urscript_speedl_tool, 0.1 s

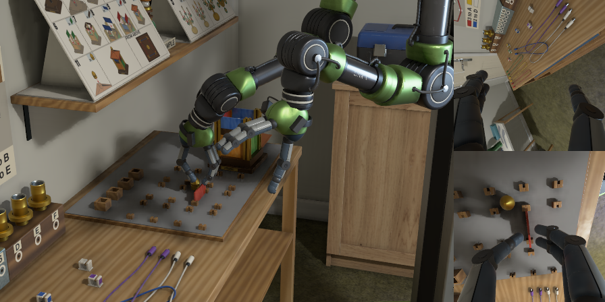R -73 718 1621, 5 100 -2, 95 -6 -31, 18, tips 0 -18 146, 12 17 147, -12 17 146. L 42 519 1220, -64 71 -31, 64 71 31, 126, tips 0 75 145, 12 -74 147, -12 -74 147. Base. Camera 790, 0 37 93, 100 0 0

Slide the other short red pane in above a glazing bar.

speedl(in_tool([0.001, -0.010, -0.001, 0.00, 0.00, 0.00]), a=5) # right
rq_move(219) # right
set_thumb([0.000, 0.000, 0.000]) # right
set_index([0.000, 0.000, 0.000]) # right
set_middle([0.000, 0.000, 0.000]) # right
speedl(in_tool([0.000, 0.000, 0.000, 0.00, 0.00, 0.00]), a=5) # left
rq_move(0) # left
set_thumb([0.000, 0.000, 0.000]) # left
set_index([0.000, 0.000, 0.000]) # left
set_middle([0.000, 0.000, 0.000]) # left
set_base([0.000, 0.000, 0.00])
